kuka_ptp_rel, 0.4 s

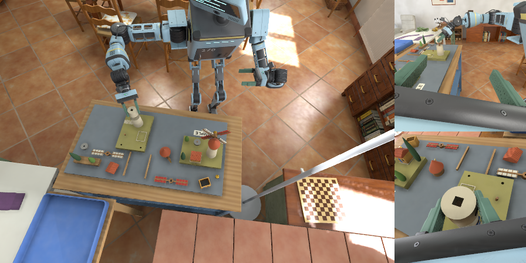R joints 117 97 -91 102 -76 32 -18, 534 -550 943, 79 20 -58, 24 -97 0, 50. L joints 67 15 -7 112 106 -87 131, 448 72 1061, -15 -99 -7, -96 17 -24, 110. Torso joints 355. Base. Camera 1145 -319 1862, -44 10 -89, 15 99 4

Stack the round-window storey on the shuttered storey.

R: PTP_REL {A1 -2.09, A2 -0.23, A3 -2.09, A4 -0.21, A5 0.77, A6 -4.37, A7 -1.51}
R: GRIP(40.2)
L: PTP_REL {A1 0.63, A2 -0.01, A3 -0.01, A4 0.16, A5 0.03, A6 0.08, A7 0.55}
SET_torso({t1 -3.4})
